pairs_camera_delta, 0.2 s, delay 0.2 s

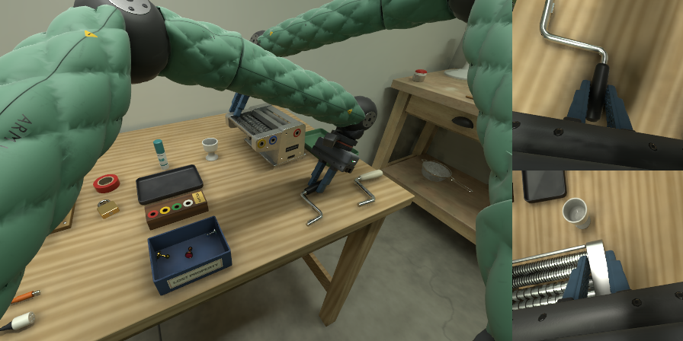R -69 -196 775, -43 85 32, -51 -52 69, 24. L 167 41 647, -39 86 33, -54 -51 67, 22. Camera 438, 0 -80 -60

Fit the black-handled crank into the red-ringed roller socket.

R: position x=+0 y=+0 z=+0 grip=-23 | L: position x=+0 y=-11 z=-8 rotation rx=+0.7 ry=+0.5 rz=+0.2 grip=-22
